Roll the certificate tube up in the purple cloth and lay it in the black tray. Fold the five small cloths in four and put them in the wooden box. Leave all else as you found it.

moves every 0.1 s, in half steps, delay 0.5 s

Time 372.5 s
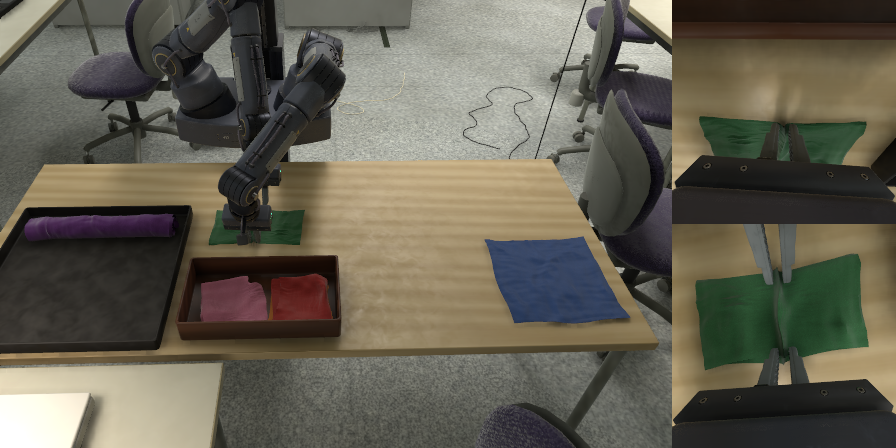C542 R450730516500596471400500503014e442605571 L449730489501596530400500503012e491639528

hold
hold
hold
hold
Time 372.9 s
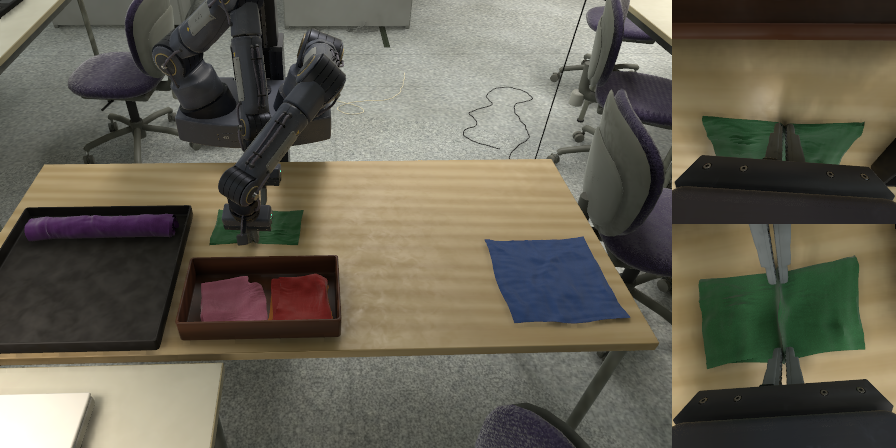C542 R450730516500596471400500503005e442605571 L450730489501596530400500503004e491639528

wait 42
R497502503
R497500503 L499500504
R497498501 L499498504
R497492501 L499492504
R499482502 L497484501
R499472502 L497472501
R499466502 L499466502
R499472502 L499472502
R499482502 L499482502
R499492502 L499490502
hold
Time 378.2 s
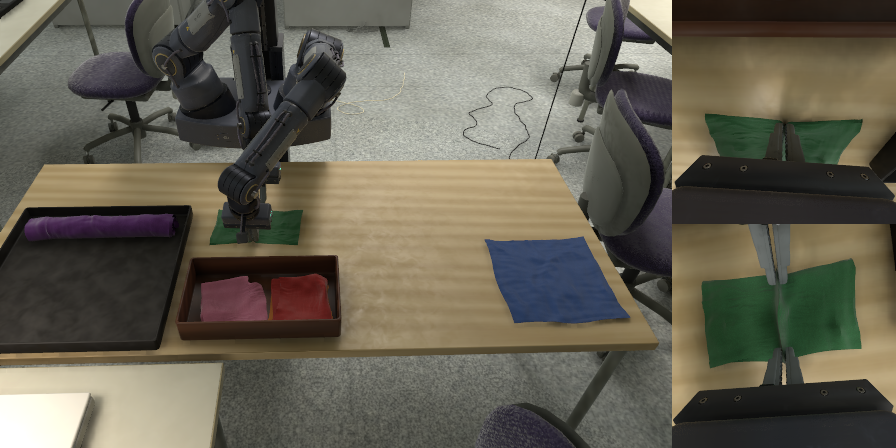C542 R450728516499596471400500503005e441604572 L449728489501595530400500503004e491638528

hold
hold
R497480501 L499480502
R498458499e490480524 L499458502
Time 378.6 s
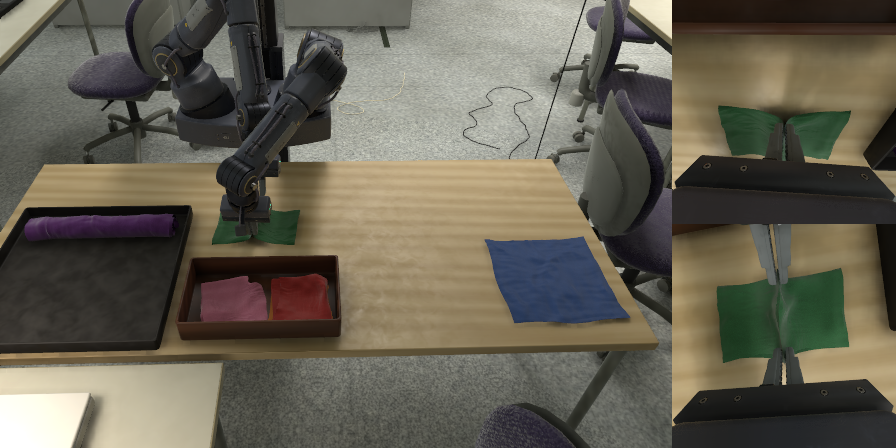C542 R450723516499596471400500503005e440601575 L449723489501595530400500503004e492635529

R499438502e485470535 L499438502
R499428502e476466536 L499428502
R497426501 L497424501500498500500
R496428499500496500500 L498428499500496500500
R491438495500488500500 L501438496500488500500
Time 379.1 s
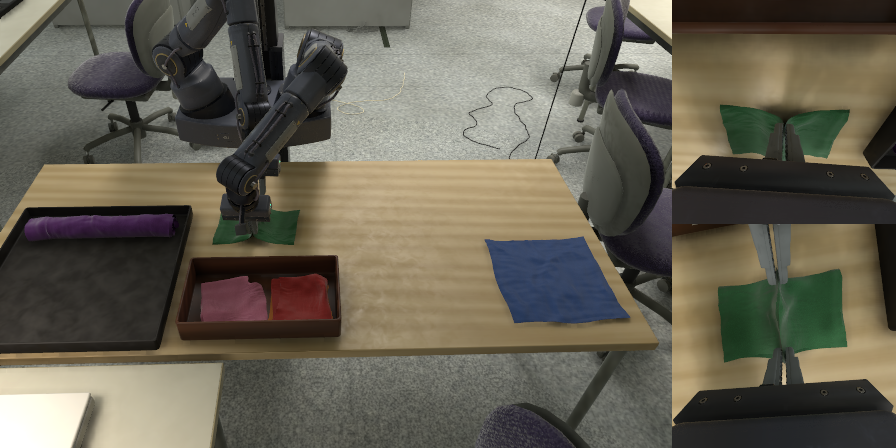C542 R450721516499596471400500503005e439600575 L450721489501595530400500503004e492633529

R485452493500480500500 L504452495500482500500
R478464489500474500500 L504464493502474501500
R476470488500470500500 L505470491500470500500
R475474486500468500500 L507472492501468498500
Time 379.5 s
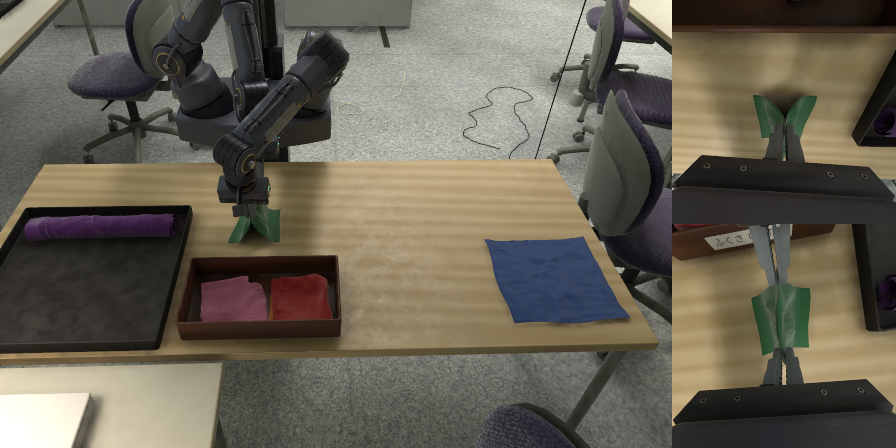C542 R450709516499596471400500503005e434593583 L450709489500596529400500503004e493626532

R477474486499468502500 L506474494501468498500
R477476486499468502500 L504476493499468502500
R478478485497470501500 L506478494499468504500
R479484481497470503500 L506484494499468504500
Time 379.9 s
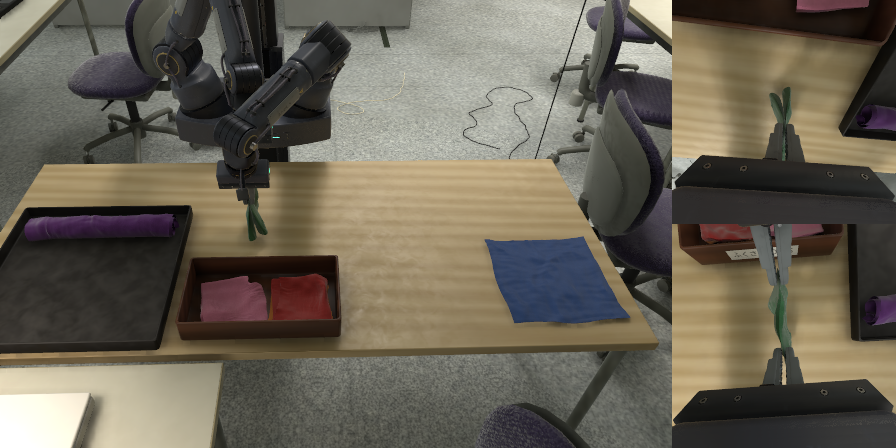C542 R447697514503596471401500490005e424587584 L450697488496595530400499490004e494622534

R479488479496468505500 L504490493496470505500
R479492479496468507500 L504492493496468507500
R479492479495468509495 L504492495495468509500
R482492478495470509500 L504492495496470507500
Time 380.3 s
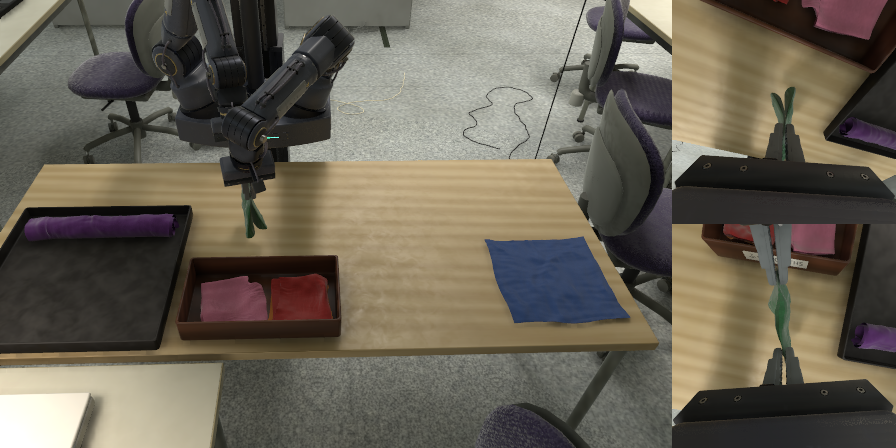C542 R443691511509596473406500467005e413583580 L451691486490595528406500467004e496619536

R482494478494470506500 L504492495494470506500
R483494476494470506500 L503494497494470506500
R483492476494470506500 L503492497494468506500
R485492474492468506500 L503492497492468506500
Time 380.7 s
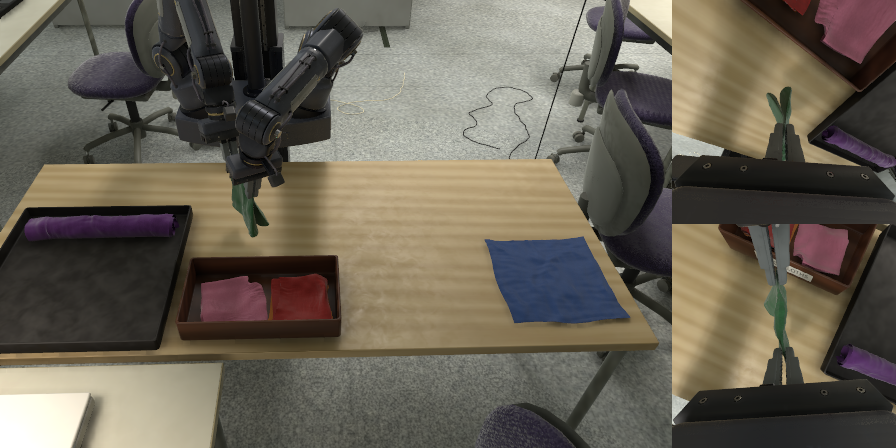C542 R439689507512595473414496448005e404582576 L452689484482595524414496449004e501616538

R483494474492468504500 L501492496492470506500
R483494474492470504500 L501492498492470506500
R485494474492470504500 L501494498492470504500
R487492475491468503500 L500494500492468504500
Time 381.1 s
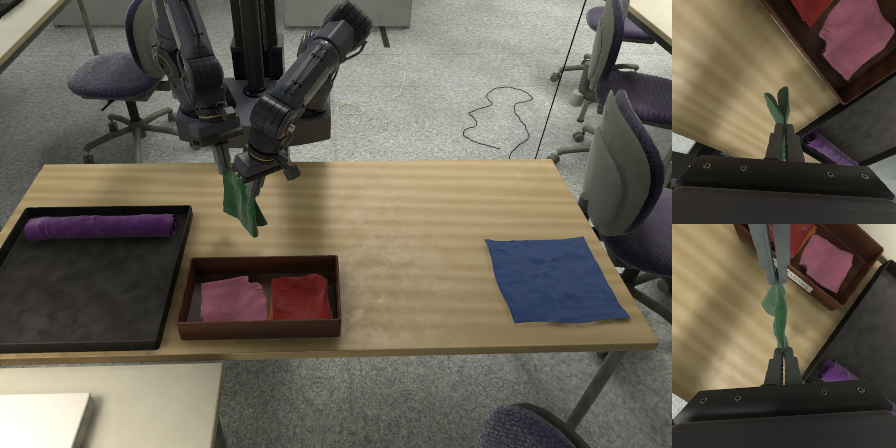C542 R434688501513595472430489429003e400582573 L453688483471595513430489429004e506612542

R488492473491468503500 L498492499492468504500
R488492473491470503500 L496492499491470503500
R488494473491470503500 L496492499491470503500
R490492472491470501500 L496492501491470501500
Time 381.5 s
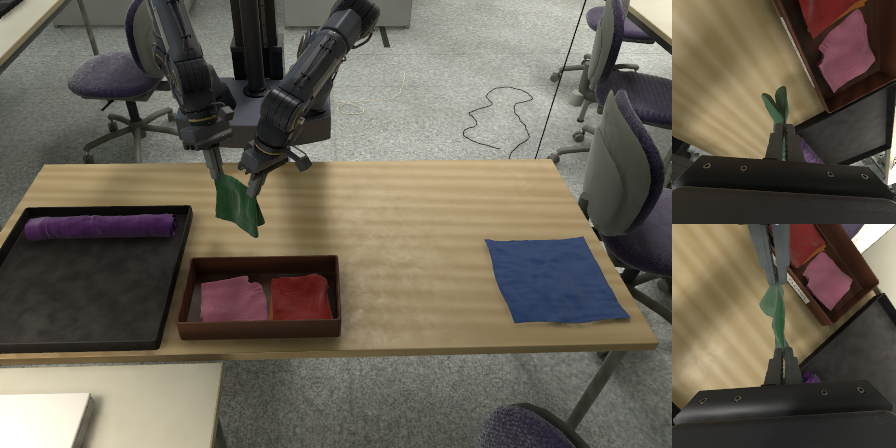C542 R432687496516594471446483417003e394583569 L454687482466594503446483417004e510608547

R490494472491470501500 L496492501491470501500
R490494472491470501500 L494494500491470501500
R491494474491470501500 L496494501491470501500
R494494479492476500500 L496494501492476500500
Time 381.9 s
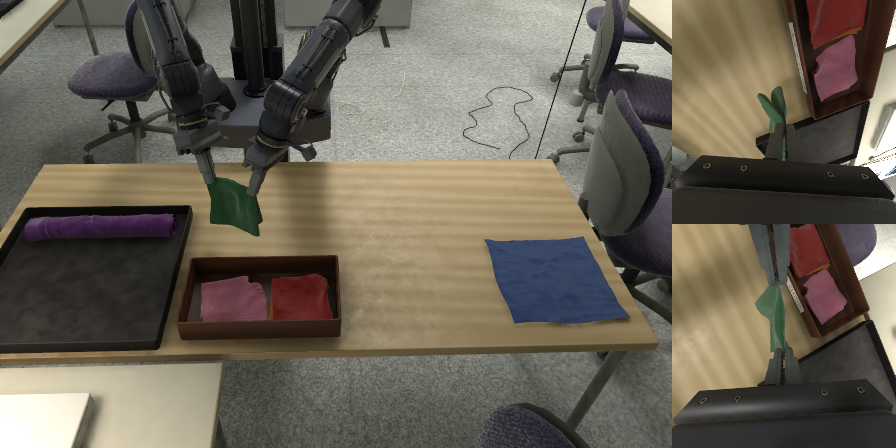C542 R429685489521593469469476408003e388585565 L454685481464593487470476408004e511602552

R497494489494484498500 L497494501494484498500
R499496496
hold
R500500500499498502500 L499500502500500500500
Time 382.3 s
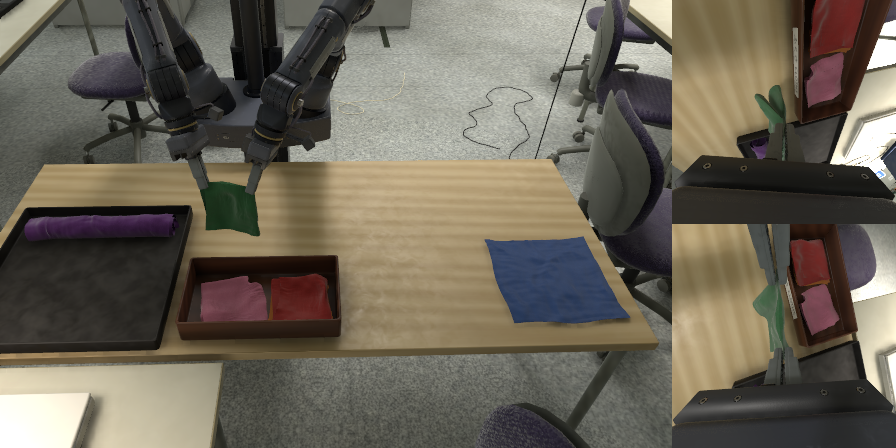C542 R426684483526591468491470405003e382588561 L453684481467591474491469405004e508597557

L499500502
R499498502
hold
hold
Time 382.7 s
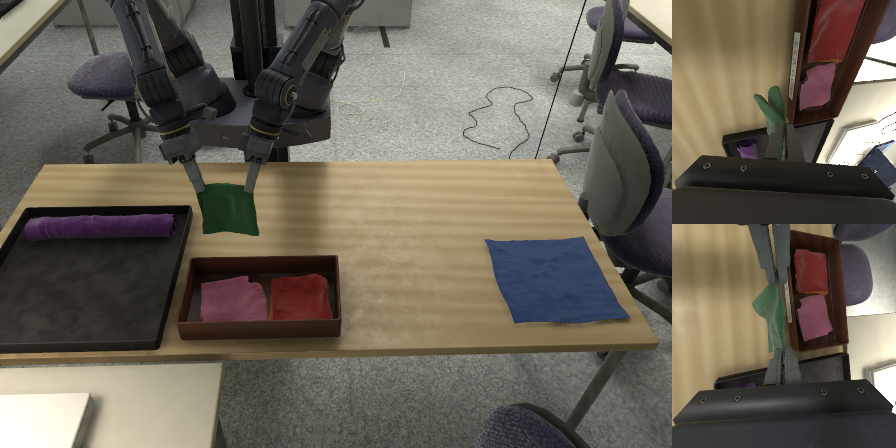C542 R425683480531590468502466406003e378590558 L452683480471590466503465406004e504594560

hold
hold
hold
hold
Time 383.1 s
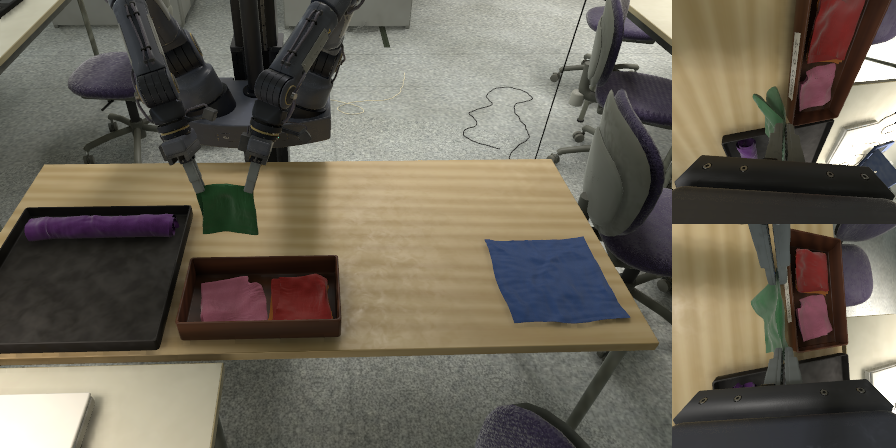C542 R425683479530590468504466406003e378590558 L452684480471590466503466406004e504594560

hold
hold
hold
hold
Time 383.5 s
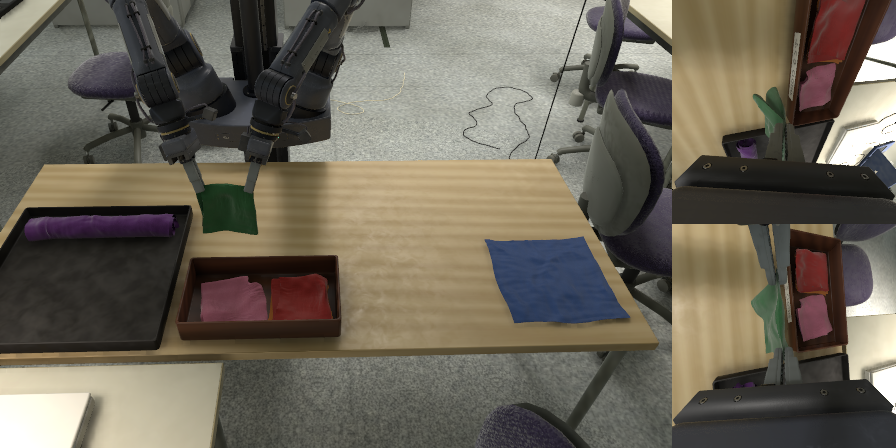C542 R425683479530590468503466406003e378590558 L452684480471590466503466406004e504594560

hold
hold
R502498480494500500500 L502498480494498500500
R504498455485500500500 L504498455485498500500
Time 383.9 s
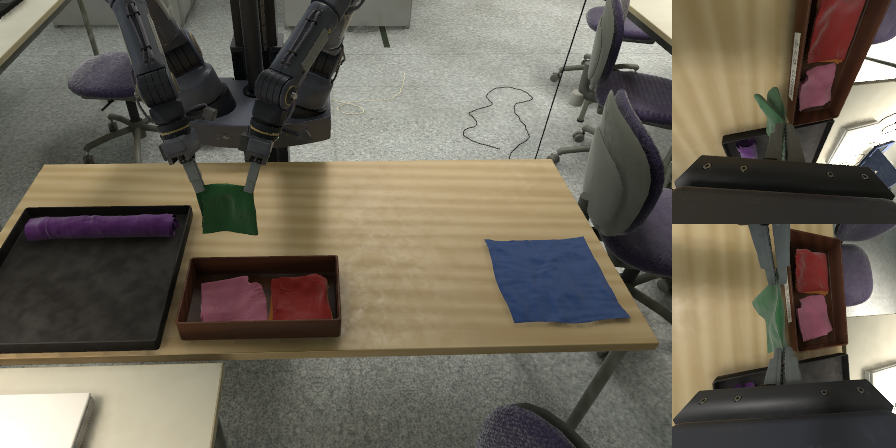C542 R425683479530590468503466406003e378590558 L452684480471590466503466406004e504594560

R505500432479500500500 L505498432479500500500
R505498418473500498500e518522468 L505498418473500500500
R507496412471500499500e520526464 L507496412471500499500
R507496410471500499500e516532461 L507496412471500499500
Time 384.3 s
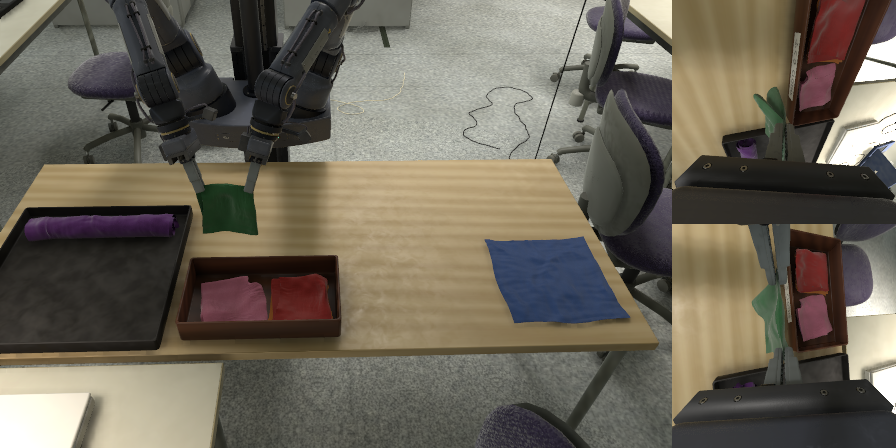C542 R425683479530590468503466406003e378590558 L452684480471590466503466406004e504594560

R505496411471500499500 L507496410471500499500
R505498411471500499500 L507498410471500499500
R507498412471500499500 L507498412473500500500
R507498410471500497500 L507500412473500500500
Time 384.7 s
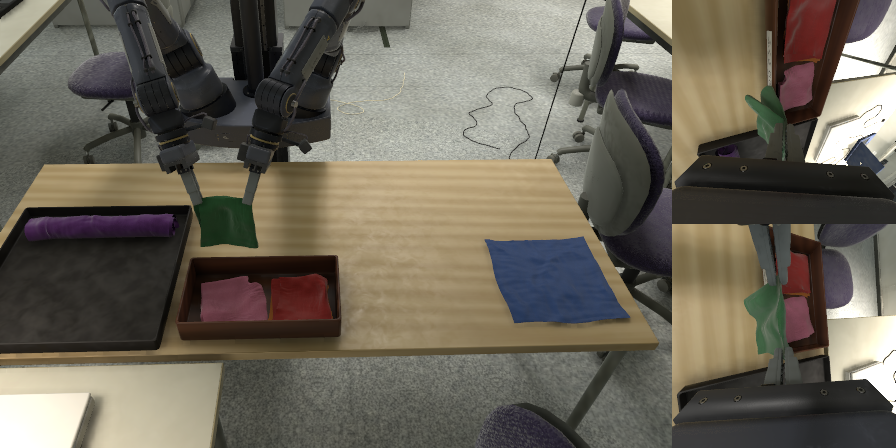C542 R426683469531586459503456410003e380593553 L453683470472585456503455411004e503597555

R505500411473500498500 L505500411473500500500
R502500413473500498500 L502500413473500498500
R505500411473500500500 L503500411473498498500
R505502411473502500500 L503502411473498500500
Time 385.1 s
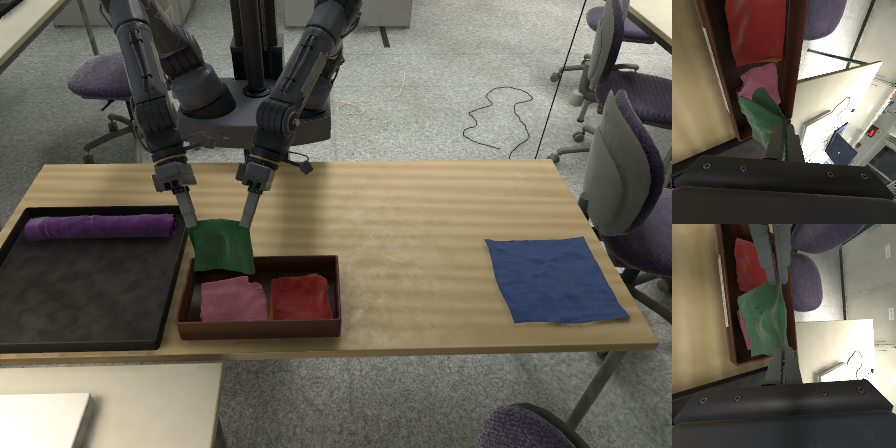C542 R428683447531574440503437423003e383600545 L454683448472573438503436423004e500604548

R507502412473500498500 L504502413473500500500
R506500416475500499500 L504500415475500500500
R500500433479500500500 L505500432479500500500
R503498457485500500500 L503500457485500500500
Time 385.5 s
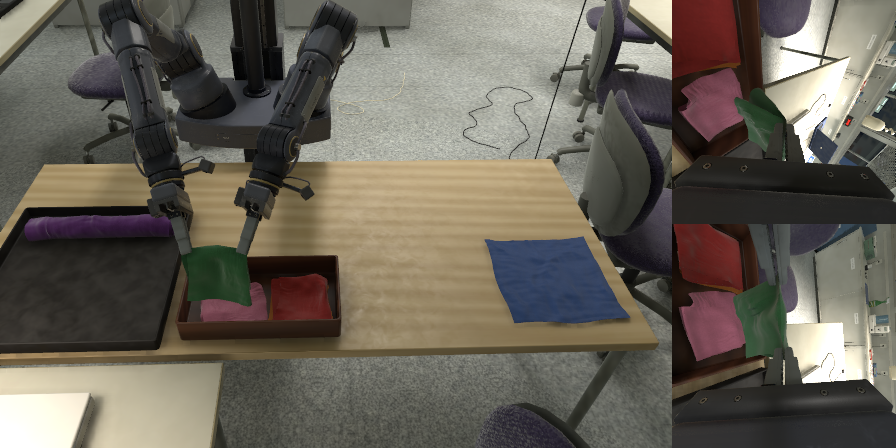C542 R429684430532563429503424434003e384612535 L456684431472562427502424435004e497615539

R500498481 L503496482
hold
R499496504498500499500
L499500504
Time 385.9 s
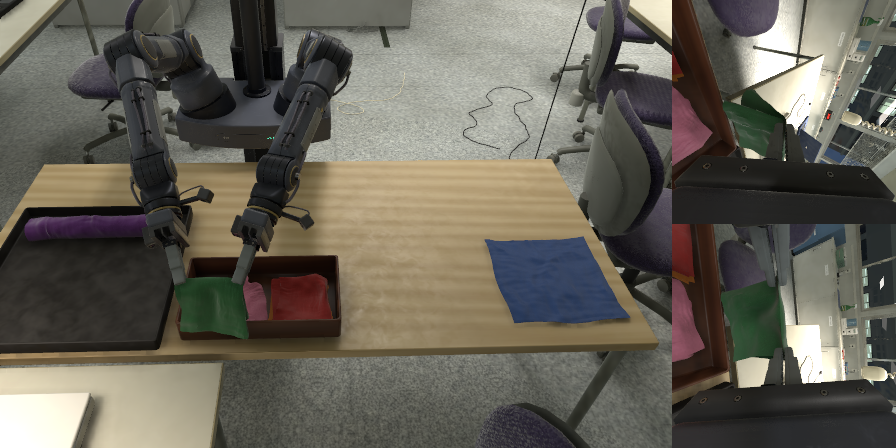C542 R430684409533547418502413451003e386628526 L456684410473546415501412452004e495632530

R501498503
hold
hold
hold
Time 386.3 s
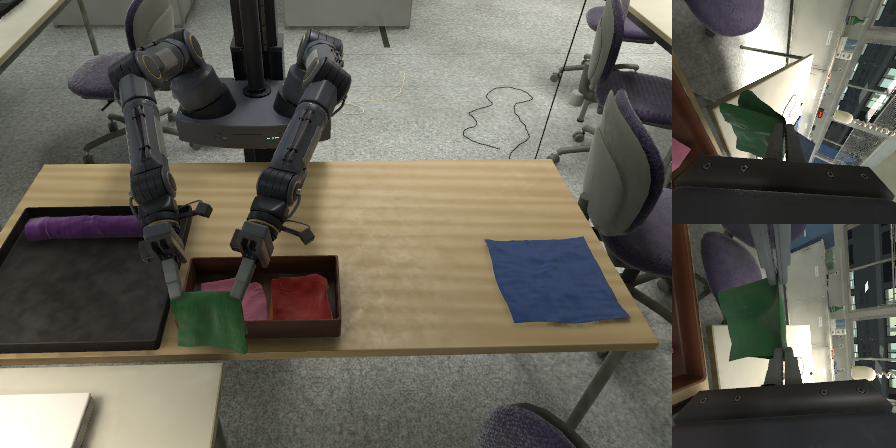C542 R430685402533541415502410457003e387636524 L457684403473541413501410457004e495640528

R501496504 L501496504
L500496506
R501496504
hold
